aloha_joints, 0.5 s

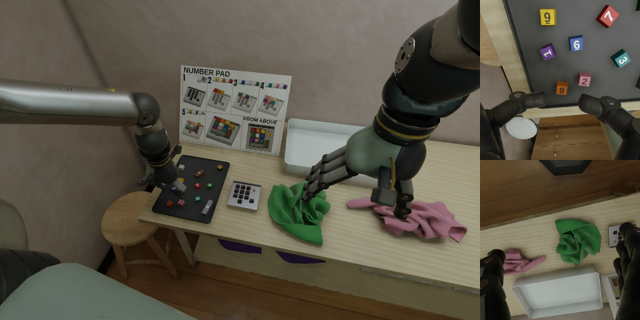R joints 134 26 -103 122 -74 37 97, 396 -75 1130, 0 0 -100, 0 100 0, 126, tips 0 -75 145, 23 74 147, 0 74 147, -23 74 147. L joints 107 65 -128 114 -69 -4 -139, 435 387 855, -1 5 -100, -8 -100 -5, 31, tips 0 28 128, 23 -100 131, 0 -20 131, -23 -100 131. Torso joints 730. Base. Camera 128 30 1456, 63 24 -74, 35 -93 0
[1.873, 1.134, -2.227, 1.981, -1.209, -0.062, -2.418, 0.24, 0.000, 0.028, 0.128, 0.023, -0.100, 0.131, 0.000, -0.020, 0.131, -0.023, -0.100, 0.131, 2.342, 0.449, -1.790, 2.132, -1.296, 0.650, 1.696, 1.00, 0.000, -0.075, 0.145, 0.023, 0.074, 0.147, 0.000, 0.074, 0.147, -0.023, 0.074, 0.147, 0.730, 0.000, 0.000, 0.000]

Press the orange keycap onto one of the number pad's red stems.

[1.799, 1.168, -2.207, 2.009, -1.184, -0.127, -2.442, 0.15, 0.000, 0.019, 0.129, 0.023, -0.103, 0.129, 0.000, -0.017, 0.131, -0.023, -0.103, 0.129, 2.341, 0.449, -1.791, 2.132, -1.296, 0.649, 1.697, 1.00, 0.000, -0.075, 0.145, 0.023, 0.074, 0.147, 0.000, 0.074, 0.147, -0.023, 0.074, 0.147, 0.730, 0.000, 0.000, 0.000]
